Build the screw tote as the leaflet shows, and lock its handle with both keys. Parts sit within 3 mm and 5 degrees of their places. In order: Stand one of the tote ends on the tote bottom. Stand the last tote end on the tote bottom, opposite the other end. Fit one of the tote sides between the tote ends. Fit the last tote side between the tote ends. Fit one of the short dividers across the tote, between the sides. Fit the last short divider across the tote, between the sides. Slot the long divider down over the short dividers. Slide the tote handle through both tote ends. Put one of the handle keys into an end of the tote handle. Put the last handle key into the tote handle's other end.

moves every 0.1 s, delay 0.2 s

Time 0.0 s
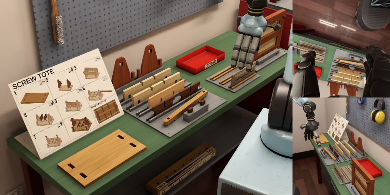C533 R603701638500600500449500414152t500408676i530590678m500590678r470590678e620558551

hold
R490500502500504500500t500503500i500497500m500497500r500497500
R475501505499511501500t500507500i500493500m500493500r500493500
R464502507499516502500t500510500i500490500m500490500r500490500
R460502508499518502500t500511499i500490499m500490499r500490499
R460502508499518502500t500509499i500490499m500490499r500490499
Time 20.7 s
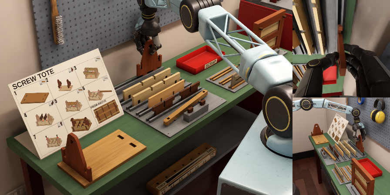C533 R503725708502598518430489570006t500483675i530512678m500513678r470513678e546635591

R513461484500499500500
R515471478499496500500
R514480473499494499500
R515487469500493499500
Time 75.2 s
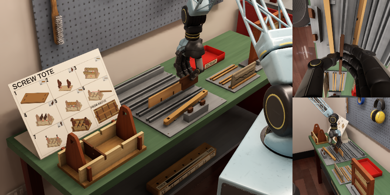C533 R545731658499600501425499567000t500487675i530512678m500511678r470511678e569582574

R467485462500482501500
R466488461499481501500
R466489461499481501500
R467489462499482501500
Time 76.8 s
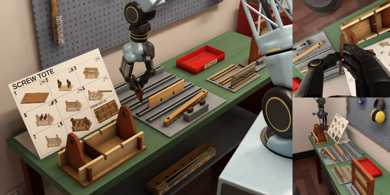C533 R489708594495600497406494467000t500487675i530512678m500511678r470511678e559559545

R466496462499482501500
R469505465500483501500
R476517472500487501500
R483528480499491501500
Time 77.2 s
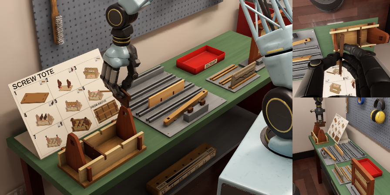C533 R474704577494600495419493442000t500487675i530512678m500511678r470511678e555558541

R491535490499495501500
R496537496500498501500
R499536498
R500533499
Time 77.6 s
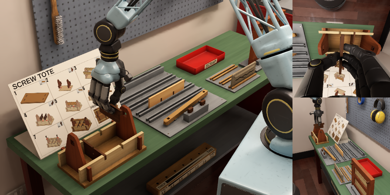C533 R467715568494600494429492430000t500487675i530512678m500511678r470511678e547564544

R500524500
R500514500
R500507500
R501503500
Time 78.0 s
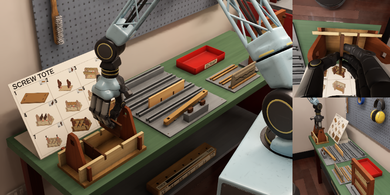C533 R466730567494600494429491430000t500487675i530512678m500511678r470511678e540572549

hold
R500500500
hold
hold
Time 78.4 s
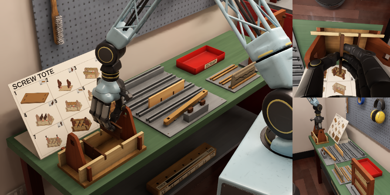C533 R466731567494600494429491430000t500487675i530512678m500511678r470511678e539572549

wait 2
R500502500500499499500
R500504500
R500506500501499499500
R500506500
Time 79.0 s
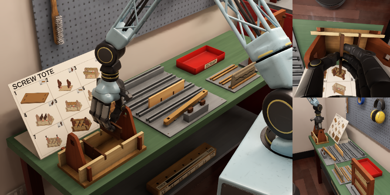C533 R466732567495600494430492429000t500487675i530512678m500511678r470511678e539572549

R500505500
R500505501
R500505500501500499500
R500505500t500523489i500486494r500487494
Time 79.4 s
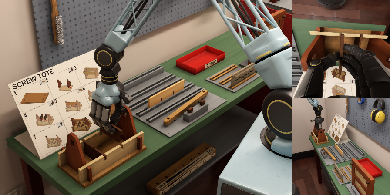C533 R466735567495600495430493429000t500487675i530512678m500511678r470511678e537574549

R500505499
R501506500
R500506500
R500506500
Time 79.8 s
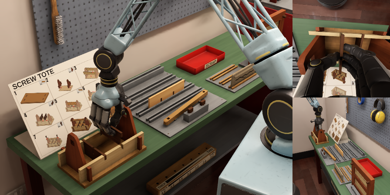C533 R466737567496600496430494429001t500487675i530512678m500510678r470511678e535575549

R500505500
R501505500
R500505500
R500505500
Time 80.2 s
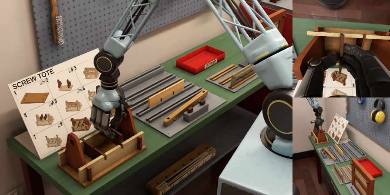C533 R466740567496600496430494429001t500487675i530512678m500510678r470511678e534577550

R500505500
R500506500
R500506500
R500505500
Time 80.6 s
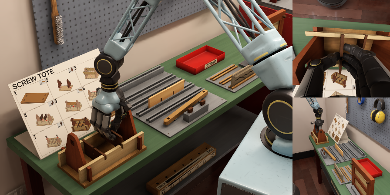C533 R466742567496600496430494429001t500487675i530512678m500510678r470511678e532579550

R500505500
R500505500
R500506500
R501505500
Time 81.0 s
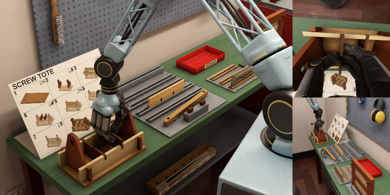C533 R466745567496600496430494429001t500487675i530512678m500510678r470511678e531580551

R501505500
R500505500
R500506500
R500506499
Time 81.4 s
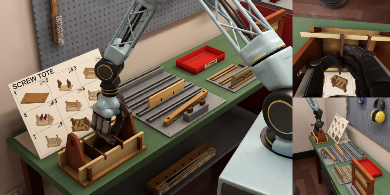C533 R466747567496600496430494429001t500487675i530512678m500510678r470511678e530582552

R500505499
R500505500
R500505500
R500505500
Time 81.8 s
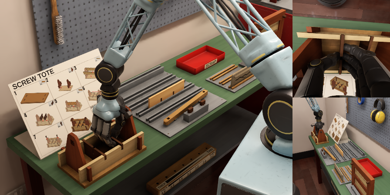C533 R466750567496600496430494429001t500487675i530512678m500510678r470511678e529583552

hold
R500501500
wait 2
Rt500512495i500493497m500494498r500493497
R500500500t500501500i500499500m500499500r500499500
Rt500499500i500501500m500501500r500501500
hold
Rt500499499i500501499m500501499r500501499
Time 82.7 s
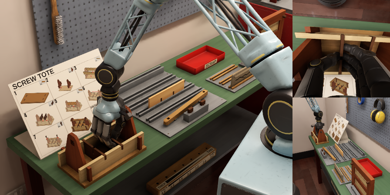C533 R466751567496600496430494429004t500485676i530513678m500512678r470512678e528584552

R500500500i500501500
R500498500t500496500i500505500m500505500r500505500
R500495500t500491500i500508500m500509500r500508500
R500486500t500492500i500506500
R500476500t500495500i500504500m500505500
R501465500t500499500
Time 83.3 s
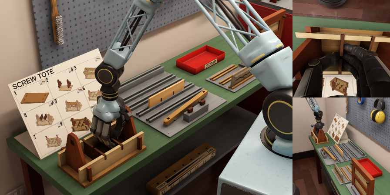C533 R466749567496600496430494429015t500479676i530519678m500518678r470518678e530582552

R501458500
R501453500
R500453500
R500458500
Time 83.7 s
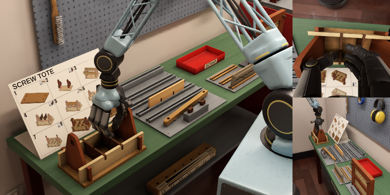C533 R466736567496600496430494429021t500477676i530521678m500521678r470521678e536574549

R500466501
R500475500
R500484501
R500492501
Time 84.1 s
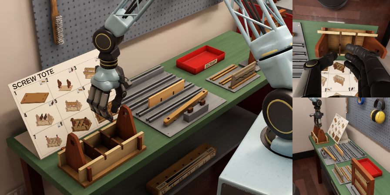C533 R466716567496600496430494429021t500477676i530521678m500521678r470521678e545563542

hold
hold
hold
hold
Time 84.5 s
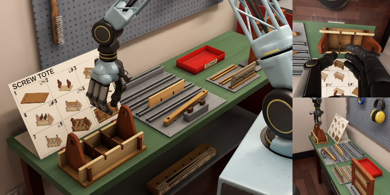C533 R466713568496600496430494429021t500477676i530521678m500521678r470521678e546562542

hold
R500501500
hold
hold
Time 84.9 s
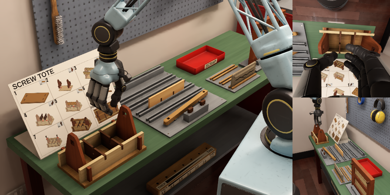C533 R466713568496600496430494429021t500477676i530521678m500521678r470521678e546563542

hold
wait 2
Rt500497502i500505502m500504502r500506502
Rt500480507i500522505m500520506r500526506
Rt500460507i500559503m500541506r500558503
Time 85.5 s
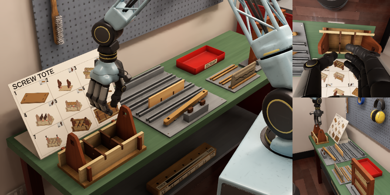C533 R466713568496600496430494429021t500477676i530521678m500521678r470521678e546563542

Rt500443501i500582488m500559500r500586485
Rt500449496i500571481m500549495
Rm500532493
Rt500482495r500516490
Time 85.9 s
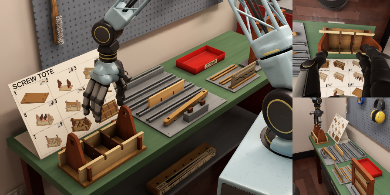C533 R466713568496600496430494429127t500427682i530599674m500577682r470602673e546563542

Rt500489496i500514489r500514489
Rt500494497i500511491
R503500503500502500500t500501498m500497500
R507500510500505500500t500506499m500493500
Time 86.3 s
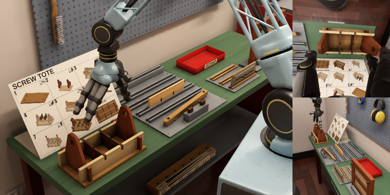C533 R466713568496600496430494429152t500409677i530619662m500590678r470620661e546563542

R512500518500509500500t500509499m500490500
R515500525500512500500t500510500m500489500
R518500529500514499500t500510500m500490500
R519500530500515499500t500508500m500490500
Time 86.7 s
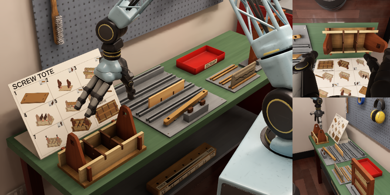C533 R470713573496600496423494436142t500416676i530624657m500581678r470625657e547562543

R519500529500515499500t500507500m500489500
R519500530500515499500t500506500m500489500
R519501530500515499500t500506500m500489500
R518501530500515500500t500507500m500489500
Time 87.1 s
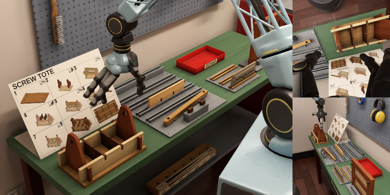C533 R478713586496600497411495455120t500425677i530624657m500568678r470625657e551563545

R519501530501515500500t500508499m500489500e508503509
R519502530501515499500t500508499m500489500
R519503530500515499500t500509500m500489500
R518504529500515499500t500509500m500488500
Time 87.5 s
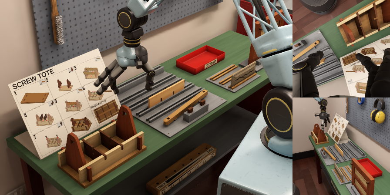C533 R487714601496600498402496480096t500434676i530624657m500554678r470625657e554564550

R519504530501515499500t500509500m500488500
R519505529501515499500t500509500m500488500
R518505530500515500500t500509500m500488500
R518506530500515500500t500509500m500488500
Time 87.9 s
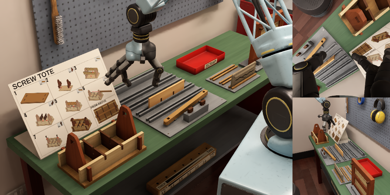C533 R496716614497600499400497503073t500444676i530624657m500540678r470625657e555567554

R520507530500515499500t500510500m500488500
R518507529501515499500t500511500m500488500
R518508530501515499500t500512500m500494500
R519508530501515499500t500512500m500495500
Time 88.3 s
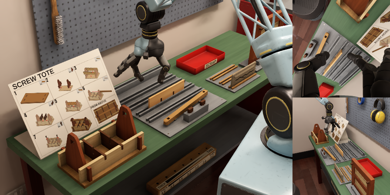C533 R504719628498600499404498526048t500454676i530624657m500526679r470625657e556572560

R519508530501515499500t500512500
R519508529500515500500t500513500
R519508529500515500500t500513500
R519509530501515499500t500506498i500498501m500491496r500498502
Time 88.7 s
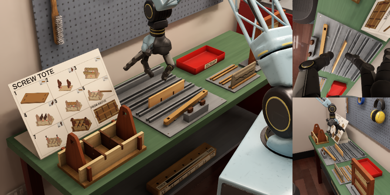C533 R511722639499600499411499545032t500466676i530624657m500521678r470625657e556576564

R516511527501513499500t500502500i500501500m500500499r500501500
R514514523501511499500t500502500m500502500
R512516518501509500500t500506499i500500501m500495499r500498501
R507516512501506500500t500513495i500495505m500483493r500495505
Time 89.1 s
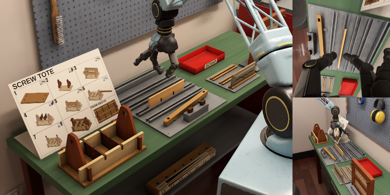C533 R519727652500600500422500563020t500474676i530623658m500517677r470625657e556582570

R505516507500504500500t500501500i500501500m500501501r500501499
R503516505m500508503
R502517504501501500500
R501516502501501500500
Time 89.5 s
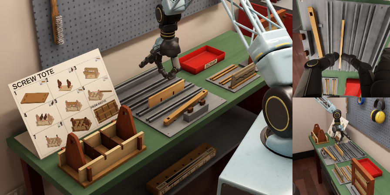C533 R522734657500600500429500570008t500481674i530623659m500512675r470622660e556589575

R500514500
R500510500
R500505500
R499502499
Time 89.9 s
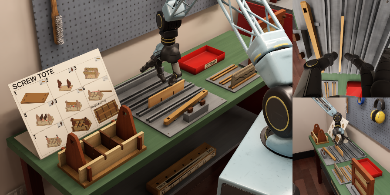C533 R522741658500600500429500571020t500477676i530624658m500520678r470625657e555593578

hold
R500500500
hold
hold
R500500500
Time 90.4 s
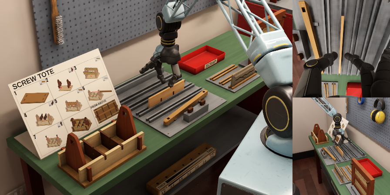C533 R522742658500600500429500571020t500477676i530624658m500520678r470625657e555594578

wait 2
R500505499
R500511498
R500517499
R500519499t500501500i500501499m500498500
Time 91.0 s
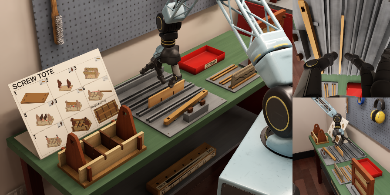C533 R522744657500600500429500571020t500477676i530624658m500520678r470625657e554595579

R500516499t500505500m500495500
R500510500
R500505500m500495500
Rt500505500m500495500
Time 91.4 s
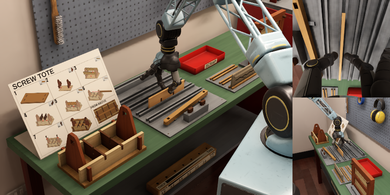C533 R522750657500600500429500571015t500479676i530623659m500518678r470625657e553599581

Rm500495500
Rt500504500m500495500
Rt500501500m500498499
Rt500509496i500500499m500485493r500497503
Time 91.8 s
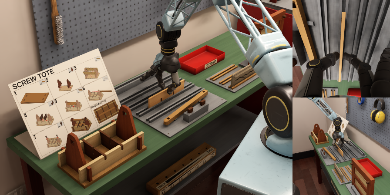C533 R522751657500600500429500571006t500484676i530623659m500513679r470625657e553600581

Rt500518492i500496503m500472485r500493506
Rt500524487i500493506m500464478r500493506
Rt500523488i500493505m500465479r500492506
Rt500523488i500495504m500464479r500492506
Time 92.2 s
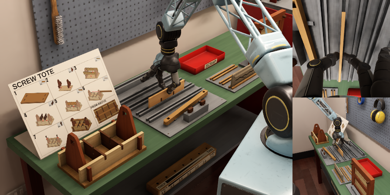C533 R522751657500600500429499571002t500486675i530616665m500511677r470619662e553600581

R500498500i500495503r500492506
R500491500i500494504r500492505
R500481499r500492505
R497468494i500494504r500492505
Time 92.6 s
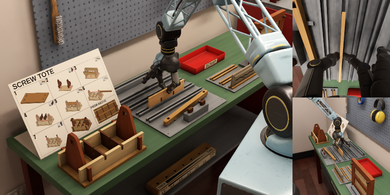C533 R522751657500600500429499571001t500486675i530610669m500511677r470612668e553600581

R493460488500501500500r500492505
R484463476500503500500
R477471465500505500500
R473478459500505500500i500501499r500499500
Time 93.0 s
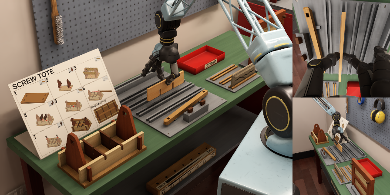C533 R519735652499600501431499572001t500486675i530604673m500510677r470601674e553587573

R472480458500505500500
R473481458500506500500i500500499r500499500
R472481458500506500500i500498501r500497501
R472481457500505500500i500496502
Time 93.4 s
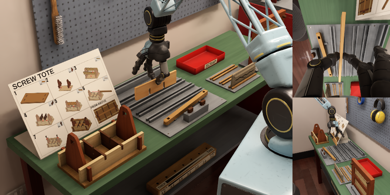C533 R508727636499600502436498577001t500486675i530604672m500510677r470599674e549578562

R472480457500505500500i500495503r500497501
R472480458500505501500
R472481458500505501500
R472482458500505500500
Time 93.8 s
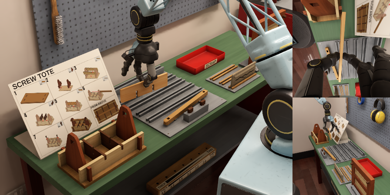C533 R494717615498600503443496582001t500486675i530599675m500510677r470596676e542567544

R472481457500505500500
R472480457501505500500
R473481458501505500500
R472481458500506501500
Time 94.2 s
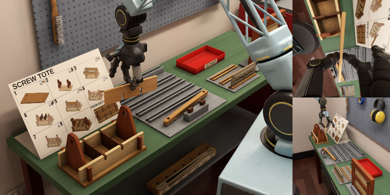C533 R484710598498600504449496586001t500486675i530598675m500510677r470595676e540561533

R472482458500506501500
R472484457500505500500
R471488457500505500500
R473501461500505500500
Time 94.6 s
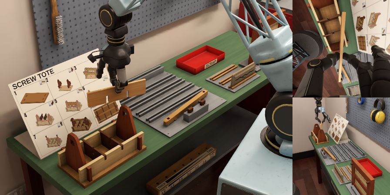C533 R470701577497600505458494591001t500486675i530598675m500510677r470595676e537555516

R478514467500504501500
R485526477500502501500
R492534486500501500500
R496538494500501500500
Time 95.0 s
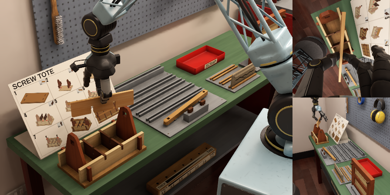C533 R461704563497600506463493593001t500486675i530598675m500510677r470595676e533556510

R498539498
R500537499
R500533500
R500524500
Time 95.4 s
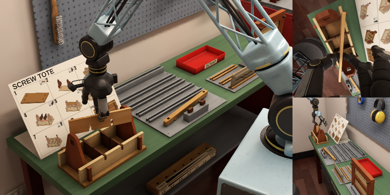C533 R459723560498600506464493593001t500486675i530598675m500510677r470595676e521565513

R500514500
R500507500
R500503500
hold
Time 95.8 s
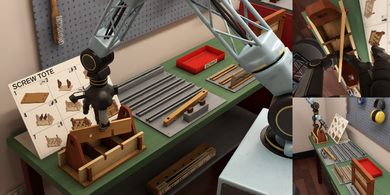C533 R459731561497600506464493593001t500486675i530598675m500510677r470595676e517569515

hold
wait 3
R500501500500496500500
R500502499500489500500
R500504499500484500500
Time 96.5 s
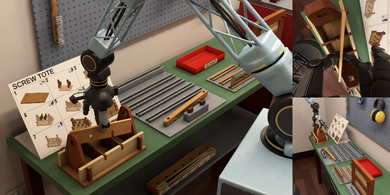C533 R459731561497600506464493593001t500486675i530598675m500510677r470595676e517569515

R500504500500482500500
R500504500499482499500
R500505499499482499500
R500505500500486500500
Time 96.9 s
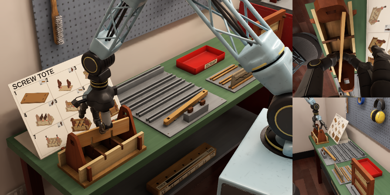C533 R459733560496600505442493581001t500486675i530598675m500510677r470595676e519570520

R500505500
R500505499500498500500
R500506500
R500506500
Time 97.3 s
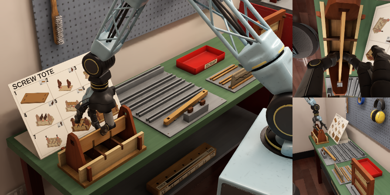C533 R459735560496600504430494571001t500486675i530598675m500510677r470595676e519571523

R500505500
R500505500
R500505500
R500505500
